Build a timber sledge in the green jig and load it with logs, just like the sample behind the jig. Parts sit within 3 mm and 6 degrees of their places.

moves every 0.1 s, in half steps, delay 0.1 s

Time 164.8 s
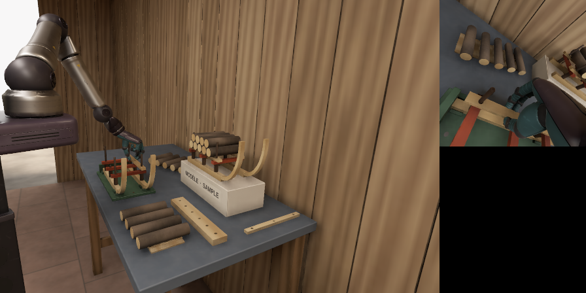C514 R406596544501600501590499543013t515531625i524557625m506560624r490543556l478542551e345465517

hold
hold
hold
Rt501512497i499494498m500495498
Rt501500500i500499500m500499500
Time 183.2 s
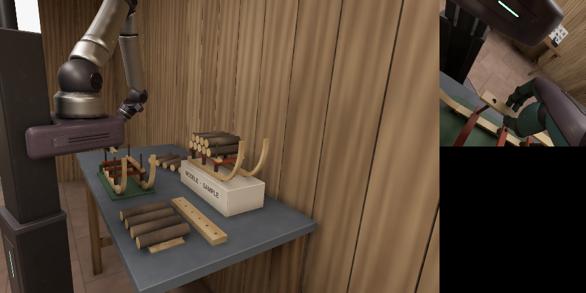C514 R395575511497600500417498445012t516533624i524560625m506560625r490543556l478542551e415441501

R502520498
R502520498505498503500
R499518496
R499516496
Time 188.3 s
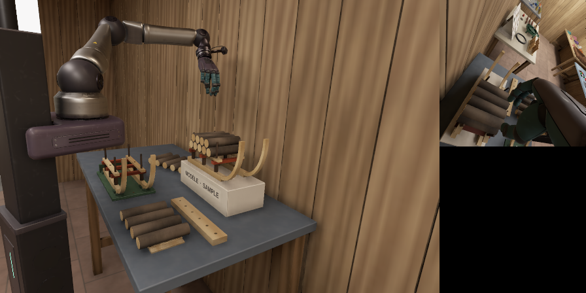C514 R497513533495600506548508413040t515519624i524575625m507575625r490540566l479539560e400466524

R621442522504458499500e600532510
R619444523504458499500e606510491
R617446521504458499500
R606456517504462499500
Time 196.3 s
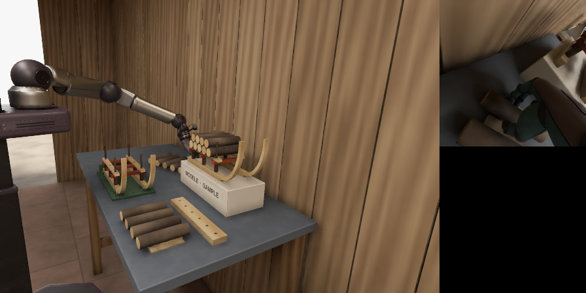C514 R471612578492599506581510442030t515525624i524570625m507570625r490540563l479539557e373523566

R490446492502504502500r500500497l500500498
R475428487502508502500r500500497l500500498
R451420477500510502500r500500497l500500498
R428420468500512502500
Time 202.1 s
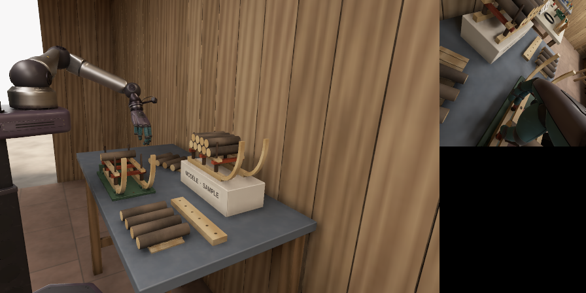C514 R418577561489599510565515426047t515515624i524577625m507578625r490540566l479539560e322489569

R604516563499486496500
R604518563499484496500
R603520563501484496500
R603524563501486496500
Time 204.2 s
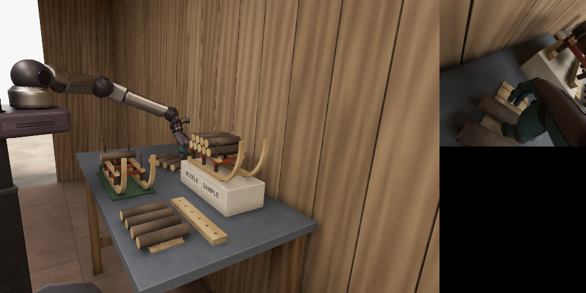C514 R460607587492599506581510442035t516523624i524573625m507573625r490540565l479539559e363521569

R499526496i500501500m500501500r500500501
hold
hold
hold
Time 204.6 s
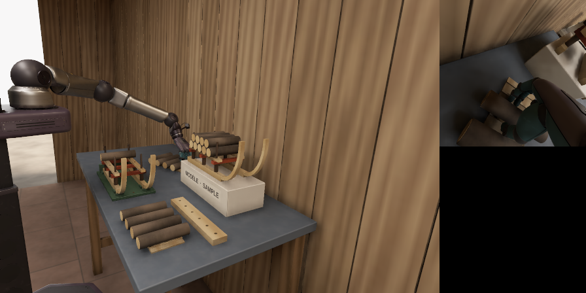C514 R460612587492599506580510442040t515520624i524574625m506574625r490540566l479539560e364523569

Rt500505500i500496500m500496500
hold
Ri500496500m500496500
Rt500498500i500496500m500495500
Rt500504500i500499500m500498500r500500499l500500499
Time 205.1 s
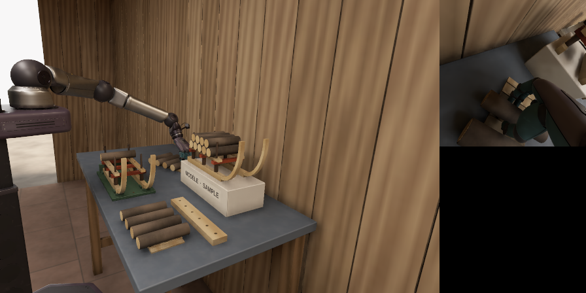C514 R460612587492599506581510442034t515522624i524571625m506571625r490540566l479539560e364523569

Rt501514497i499496499m500496498r500500497l501500498
Rt502524494i499493498m499493497l501500497
Rt502523493i499490497m499491496r500500497
R500496498i499489497m499489496r500500497l501500497
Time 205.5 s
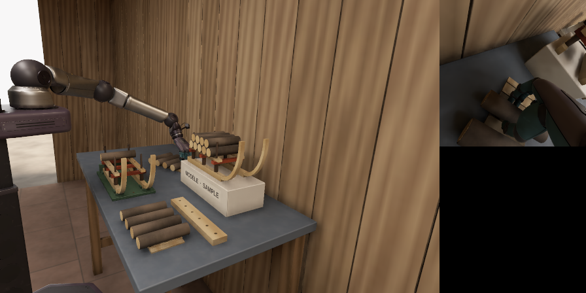C514 R460612587492599506581510442031t515524624i523570625m506570625r490540564l479539558e364523569

R500484498t502522494r500500497
R499466496500502502500r500500497l500500498
R494442491506504507500m500489497r500500497l500500498
R484422481509508513500
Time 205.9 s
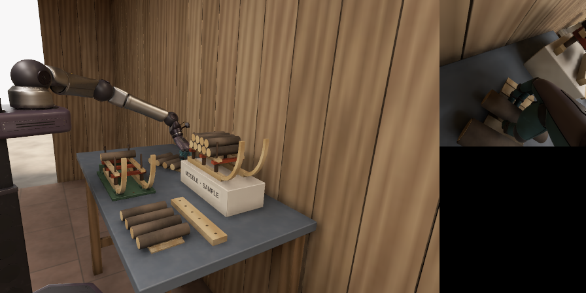C514 R460609587491599507580511441030t515524624i523570625m506570625r490540560l479539555e363519570

R466416464514510518500r500501497l500501498
R449418449515512522500
R429430433517514523500
R415442423517514523500r499501499l500501499
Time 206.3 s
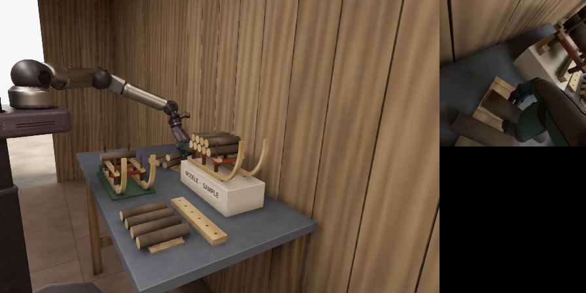C514 R453594581481597516574524438030t515524624i523570625m506570625r490541557l479540552e359501571

R406456417519514525500
R403466414519514525500
R403474412521514524500r500502499l500501499e483412479
R402480410521514522500e491416473
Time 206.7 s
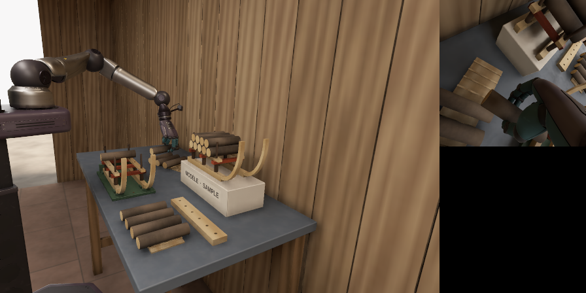C514 R436586567470591529564542436030t515524624i523570625m506570625r490541557l478541552e354483568

R400482410521514522500
R400484410521514522500
R400486410520514520500
R402488410520514520500
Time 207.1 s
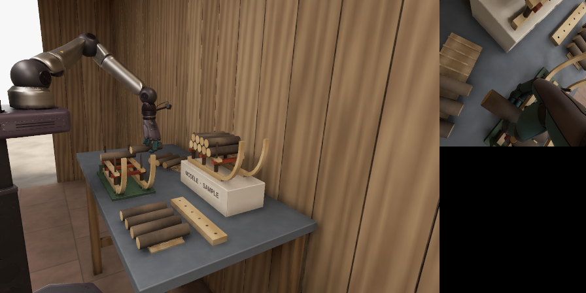C514 R418583552462581544552558437030t515524624i523570625m506570625r490543556l478542551e355468562

R408498419520512518500e534452465
R423508430520512516500e543474473
R445522450515510511500
R467530468510506508500
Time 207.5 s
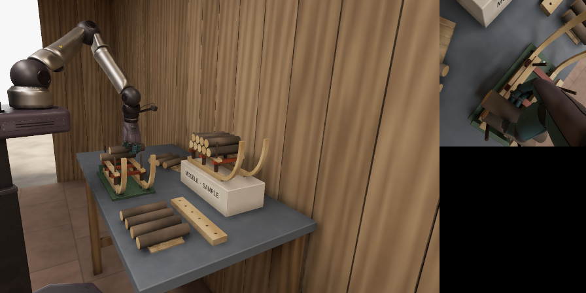C514 R402583539458571557540571442030t515524624i523570625m506570625r490543556l478542551e361461556

R484524483505502505500
hold
hold
hold
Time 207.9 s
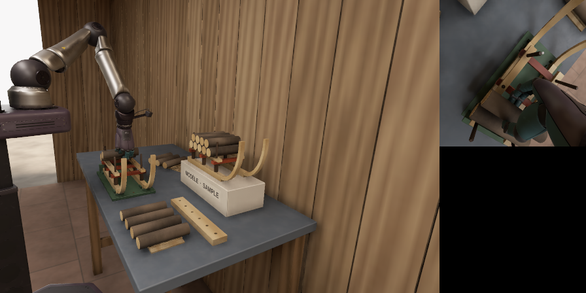C514 R399587537457568560537574443030t515524624i523570625m506570625r490543556l478542551e365463556

hold
R500512502
R497524507
R495528507
R495524505502500500500
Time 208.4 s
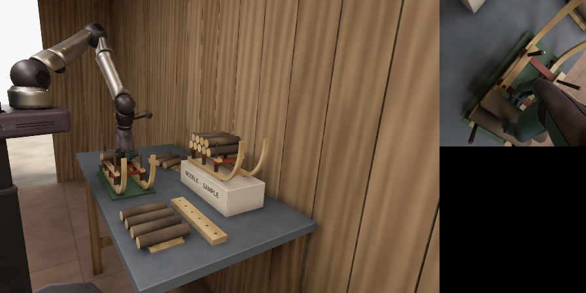C514 R399589538457568560537574443030t515524624i523570625m506570625r490543556l478542551e366466557

R496514503
R498506502
hold
R498500500
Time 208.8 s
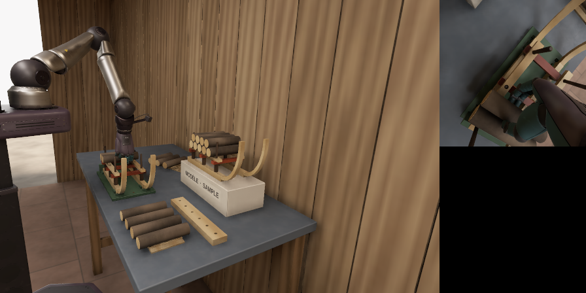C514 R398592539457567560537574444030t515524624i523570625m506570625r490543556l478542551e367467558

hold
hold
hold
Rt500511497i500495499m500494498
R500498498t500501500i500499500m500499500
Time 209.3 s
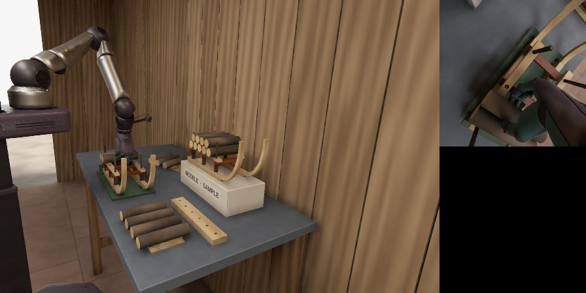C514 R398592539457567560537574444030t515524624i523570625m506570625r490543556l478542551e367467558

Rt500498500i500502500m500502500
R502494498t500497500i500505500m500504500
R506490491t500494500i500507500m500507500r500499502l500499501
R511484482m500507500r500497503l501497503
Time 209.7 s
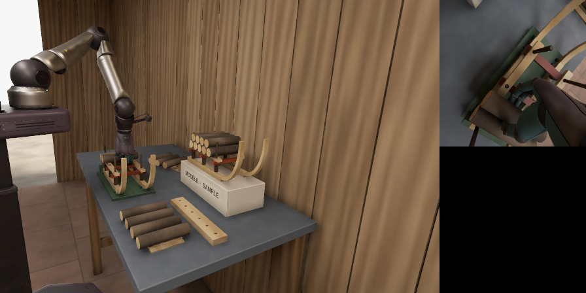C514 R398591539457567560537574444037t515521624i524573625m506573625r490543556l478542551e367466557

R517472472498500498500i500502500m500504500r500499505l501498505
R521462473497498496500t500499500m500501500r500499504
R528454486493496495500m500499500l500500502
R536452507490494492500r500500502l500500502
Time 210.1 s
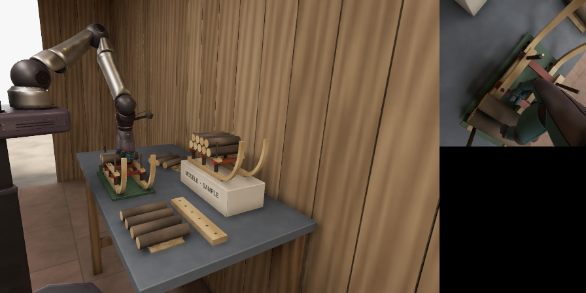C514 R401586535458569559539573443046t515516624i524577625m506578625r490541561l479539556e366462555

R548462535485490489500r500500502
R559476561483488485500r500500502
R565492581480486484500r500500502l501500502e441540541
R570504594478486482500r500500502
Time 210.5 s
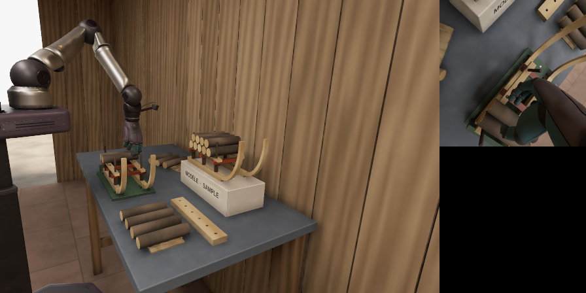C514 R410581541460577550547564439046t515516624i524577625m506577625r490541563l478539557e357463559

R569512600478486480500r500500502l500500502
R568518603479486478500l500500501
R566520603479486478500
R566520603479486478500
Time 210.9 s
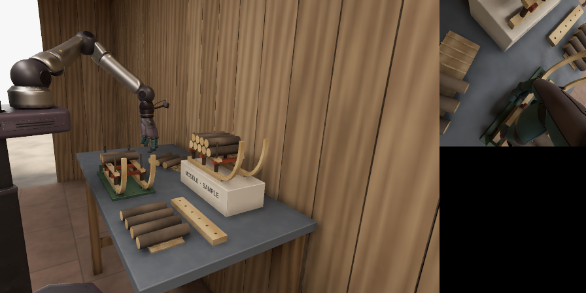C514 R423583559466587535559549436046t515516624i524577625m506577625r490541566l479539559e349477567

R568520603481486477500
R568520603481486477500
R566522603483486477500
R565524599483486475500
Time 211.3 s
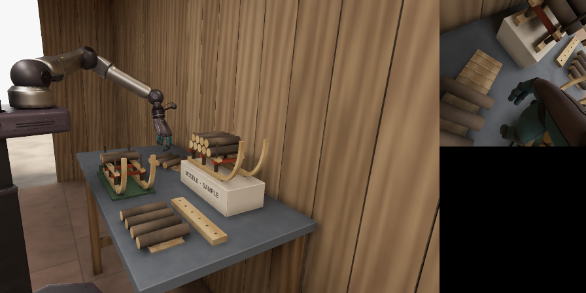C514 R436587577476595520570532437046t515516624i524577625m506577625r490541566l479539559e348493572

R559530590485486476500
R550536576485488478500
R533540551491492484500
R518540529493494487500
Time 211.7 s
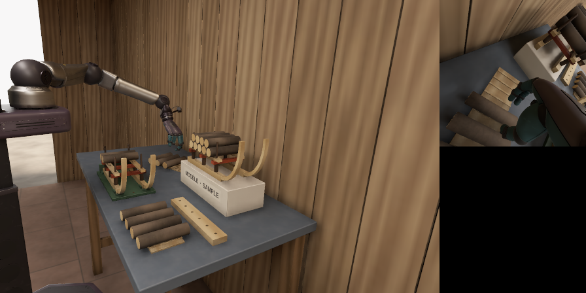C514 R446593593488599509579515440046t515516624i524577625m506577625r490541566l479539559e352509572

R508526511496496493500
hold
hold
hold
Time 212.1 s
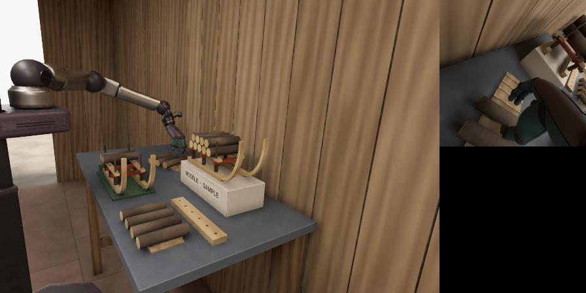C514 R448598595492599506581510442046t515516624i524577625m506577625r490541566l479539559e352513572

hold
R501514496i500501500
R503532495t501507499i500497500m500497499
R503554493t500503500m500497500
R503562495502500500500t501509499i500496500m500495499r500500499l500500499
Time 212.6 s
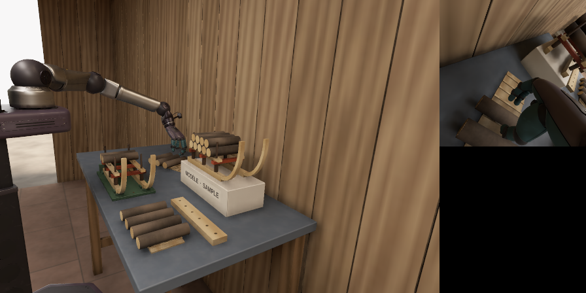C514 R448601595492599506581510442041t515520624i524576625m506575625r490541566l479539559e353516572

R501558496t500499500i500501500m500501500r500499500l501500500
R500544498i500501500m500501500
R500526498t499496501r500500501l500500501
hold
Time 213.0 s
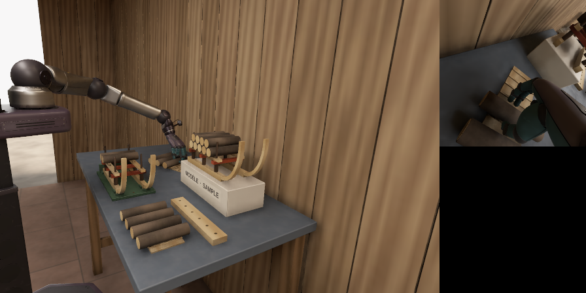C514 R449611595492599506581510442039t515520624i524575625m506575625r490540566l479539559e355522571

hold
hold
Rt500506500i500496501m500496501
hold
Rt500506500i500495500m500495500
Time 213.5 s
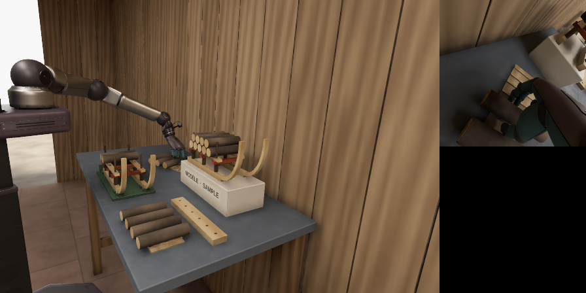C514 R449612595492599506581510442036t515522625i524573626m506573626r490540566l479539560e355522571

Rt500500499i500493500
Rt500506499i500496499m500497499l500500499
Rt501516496i499493498m500494498r500500497l500500498
Rt502525493i499491497m500491496l501500497
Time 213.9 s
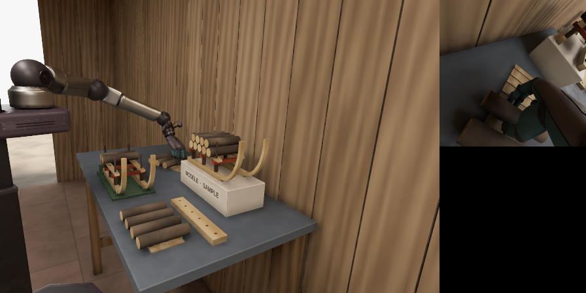C514 R449612595492599506581510442032t515522625i524569626m506570625r490540566l478539559e355522571

Rt503525493i498489497m500490496r500500497
R499496496i498488497m499489496r500500497l501501497
R501484496r500500497
R499466496500502502500i499488497r500500497l500500498
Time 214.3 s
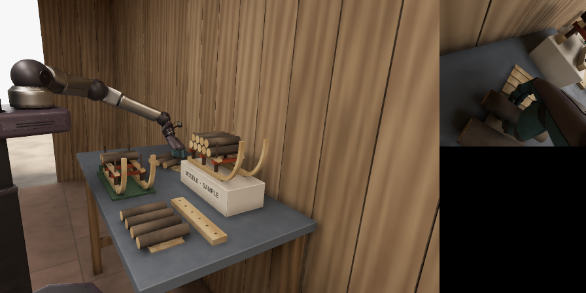C514 R449612595492599506581510442030t515525624i523570625m506570625r490540562l479540556e355521571

R499438494503504505500r500500497l500500498
R495418487508506511500
R486404470511508516500r500501497l500501498
R476402454514510518500
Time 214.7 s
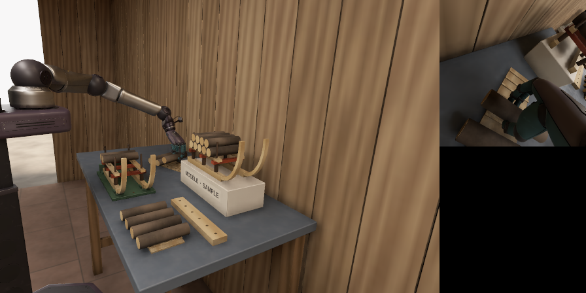C514 R448601594488599510579515440030t515525624i524570625m506570625r490540559l479540553e354510572

R462408434514512520500e479400498
R452420422515512522500t502523493r499501499l500501499
R443434408515512522500
R439446400517512521500
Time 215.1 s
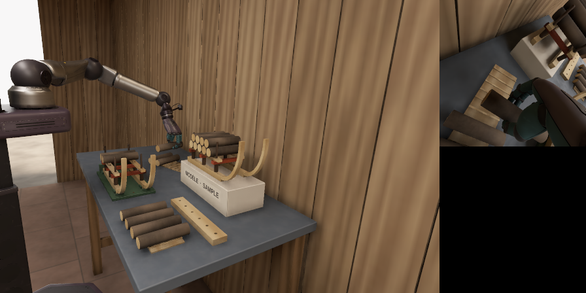C514 R441585583478595520571530437030t515525624i524570625m506570625r490542557l478541552e349491571

R433458393518514521500r500502499
R433466389518514521500
R430474388518514521500
R430480388518512521500e515422462
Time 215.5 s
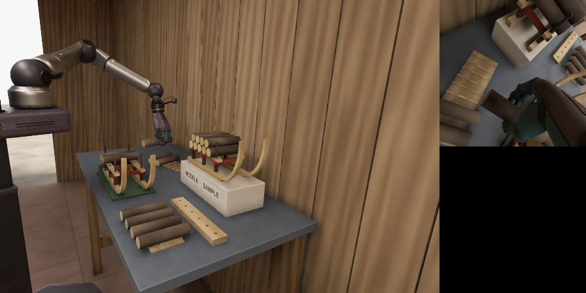C514 R428577565468589533561546436030t515525624i524570625m506570625r490543556l478542551e348473565

R430486386518512521500
R428492386518512519500
R430504388518512519500
R431516391518512517500
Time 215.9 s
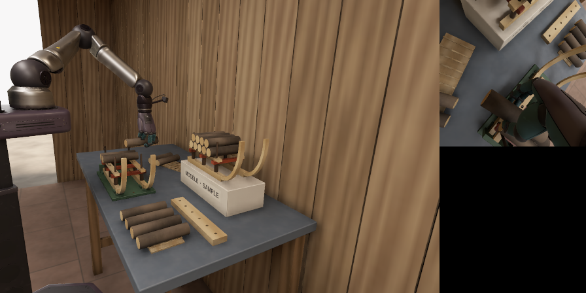C514 R415575546462580546550560438030t515525624i524570625m506570625r490543556l478542551e354461558

R441536408518512517500e580488472
R455550428517512513500e586514483
R472554453513508512500
R484548473510506508500
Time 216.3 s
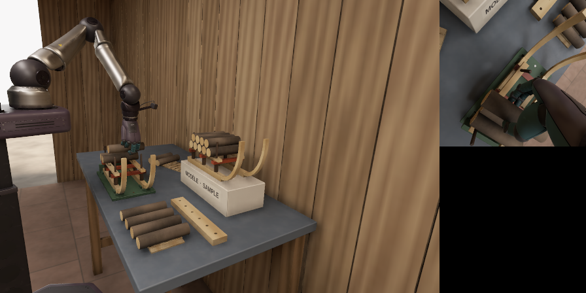C514 R405581531458571557540571442030t515525624i524570625m506570625r490543556l478542551e369461553

R493530485
R496514493
hold
hold
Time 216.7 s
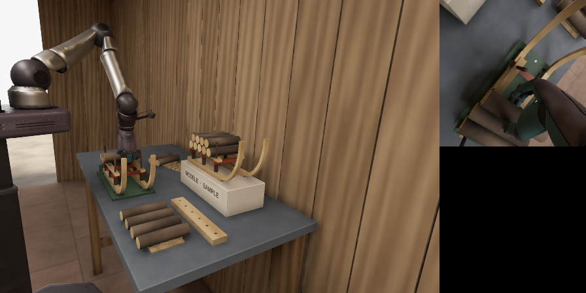C514 R404587529458567560537574443030t515525624i524570625m506570625r490543556l478542551e374464553

hold
R496514503502502500500e527480472
R495526507502502498500e569446417
R496528509e581440398
